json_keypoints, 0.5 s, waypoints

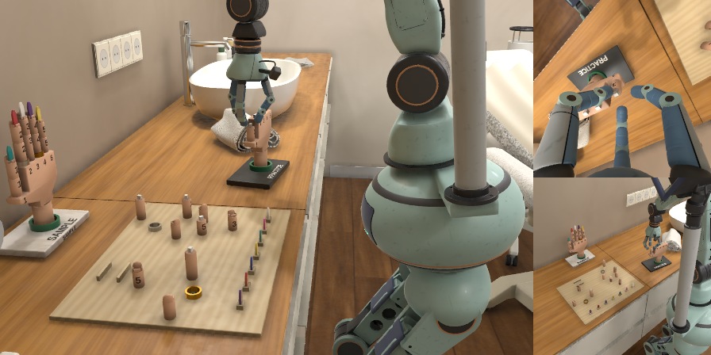R 340 -75 168, 2 1 -100, 94 34 2, 30, tips 0 -23 146, 20 12 147, -20 11 146. Base. Camera 150 1108 482, 12 -93 -36, -99 -12 -1
{"arm": {"points": [337.2, -76.0, 288.4, 316.4, -83.9, 167.8, 363.8, -66.6, 169.0], "thumb": [0.0, -23.4, 146.2], "index": [19.7, 11.6, 146.5], "middle": [-20.4, 11.4, 146.2]}, "base": [0.0, 0.0, 0.000]}

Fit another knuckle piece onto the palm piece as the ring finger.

{"arm": {"points": [444.4, 48.4, 265.0, 421.2, 40.5, 144.9, 469.1, 57.4, 145.2], "thumb": [0.0, -23.4, 146.1], "index": [19.5, 11.6, 146.6], "middle": [-20.2, 11.5, 146.0]}, "base": [0.1, 0.0, 0.000]}
